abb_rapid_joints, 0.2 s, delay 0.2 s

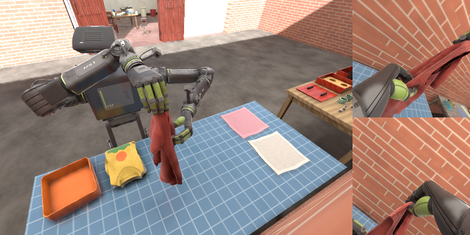R joints 119 3 -72 82 49 -87 67, 532 100 1313, 57 10 -82, 81 14 57, 0, tips 15 39 125, 22 50 126, 5 47 126, -13 47 122, -27 49 109. L joints 88 72 -85 122 60 -14 116, 498 129 1137, 16 -97 -17, -99 -17 1, 7, tips 15 -37 125, 21 -59 126, 4 -59 126, -12 -54 122, -27 -56 109. Torso joints 382. Base. Camera 872 -21 1607, -66 32 -68, 43 90 0
T_ROB_R: MoveAbsJ [118.9,3.5,-72.3,82.4,48.7,-86.5,66.8], vmax, fine, tool0;
T_ROB_R: g_MoveTo 0.0;
T_ROB_R: Set_thumb [15.4,39.0,125.0];
T_ROB_R: Set_index [22.2,50.2,125.6];
T_ROB_R: Set_middle [4.6,47.1,125.6];
T_ROB_R: Set_ring [-12.8,46.8,121.9];
T_ROB_R: Set_little [-27.2,49.3,109.4];
T_ROB_L: MoveAbsJ [88.4,71.6,-84.7,121.6,60.3,-13.7,115.6], vmax, fine, tool0;
T_ROB_L: g_MoveTo 7.2;
T_ROB_L: Set_thumb [15.2,-36.7,124.7];
T_ROB_L: Set_index [20.8,-59.1,125.6];
T_ROB_L: Set_middle [4.1,-58.6,125.5];
T_ROB_L: Set_ring [-12.1,-53.8,121.7];
T_ROB_L: Set_little [-27.1,-55.6,109.1];
Set_torso [382.1];
Set_base [0.0,0.0,0.0];

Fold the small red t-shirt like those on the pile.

T_ROB_R: Set_thumb [18.7,72.1,108.7];
T_ROB_R: Set_index [18.5,31.2,116.3];
T_ROB_R: Set_middle [4.8,37.7,120.4];
T_ROB_R: Set_ring [-12.8,47.1,121.9];
T_ROB_R: Set_little [-27.6,50.1,109.4];
T_ROB_L: g_MoveTo 4.6;
T_ROB_L: Set_thumb [15.2,-37.5,124.7];
T_ROB_L: Set_index [20.8,-57.8,125.6];
T_ROB_L: Set_middle [4.1,-56.7,125.5];
T_ROB_L: Set_ring [-12.1,-51.9,121.7];
T_ROB_L: Set_little [-27.1,-53.7,109.1];
